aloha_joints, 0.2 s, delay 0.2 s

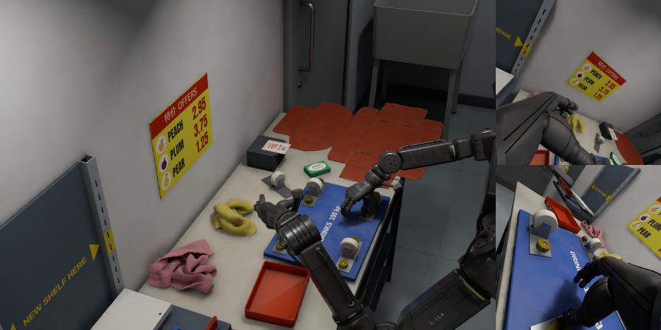R joints 14 58 -33 96 83 -39 -37, 484 -285 51, 9 10 -99, 70 70 14, 40, tips 12 15 105, 20 67 105, 5 68 106, -8 34 55, -18 33 50. L joints 35 29 -9 107 69 -66 73, 576 125 383, 6 -97 -22, -97 -11 22, 81, tips 13 10 103, 18 -89 104, 3 -89 105, -11 -90 102, -24 -88 86. Torso joints 791. Base. Camera 162 1170 1249, 36 -75 -56, -91 -41 -4
[0.618, 0.514, -0.165, 1.868, 1.208, -1.153, 1.268, 1.00, 0.013, 0.010, 0.103, 0.018, -0.089, 0.104, 0.003, -0.089, 0.105, -0.011, -0.090, 0.102, -0.024, -0.088, 0.086, 0.236, 1.017, -0.574, 1.672, 1.445, -0.676, -0.648, 0.50, 0.012, 0.015, 0.105, 0.020, 0.067, 0.105, 0.005, 0.068, 0.106, -0.008, 0.034, 0.055, -0.018, 0.033, 0.050, 0.791, 0.000, 0.000, 0.000]

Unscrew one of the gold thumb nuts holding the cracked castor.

[0.619, 0.513, -0.166, 1.865, 1.208, -1.152, 1.266, 1.00, 0.013, 0.010, 0.103, 0.018, -0.089, 0.104, 0.003, -0.089, 0.105, -0.011, -0.090, 0.102, -0.024, -0.088, 0.086, 0.140, 1.122, -0.573, 1.760, 1.468, -0.590, -0.619, 0.55, 0.015, 0.011, 0.104, 0.020, 0.067, 0.105, 0.005, 0.068, 0.105, -0.008, 0.034, 0.055, -0.018, 0.033, 0.050, 0.792, 0.000, 0.000, 0.000]
